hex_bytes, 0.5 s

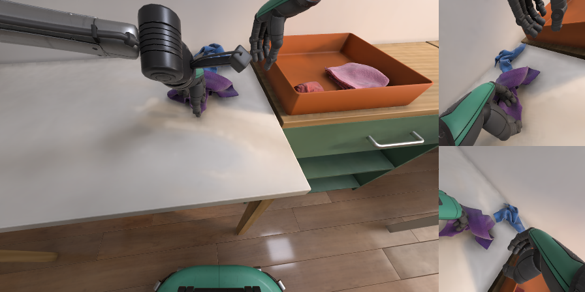R 104 179 391, 1 100 -1, -37 1 93, 30, tips 15 24 124, 21 69 125, 4 69 125, -12 70 121, -28 72 109. L -55 268 333, 1 100 9, 0 9 -100, 37, tips 15 -20 124, 24 -71 125, 6 -71 125, -10 -40 66, -22 -39 60. Base. Head 0 32. Camera 1087, 0 80 59, 100 0 0

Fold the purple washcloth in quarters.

800800800800800800B098008008008008008008008008008008008008008008008007DC81F6ED803801C9A80C71E7E67F185A7F58008517ED7FE8017E280B8007E5800800800800800
